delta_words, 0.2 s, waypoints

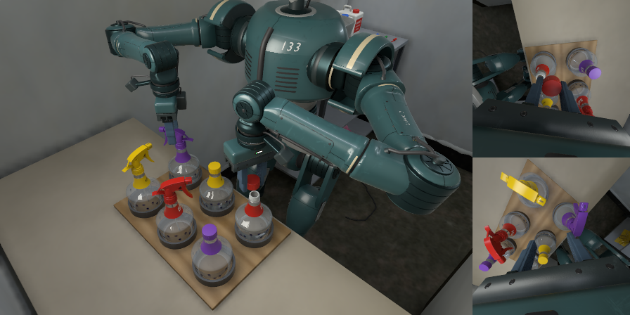R -175 499 686, -1 100 1, -7 -1 100, 60. L 29 504 499, 0 100 1, -89 1 -45, 32. Base. Camera 748, -1 65 76, 100 1 0

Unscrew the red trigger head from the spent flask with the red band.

R down 3 near 53 tipnear 1 cw 3 L left 17 up 8 near 53 cw 9 close 32 B500500500
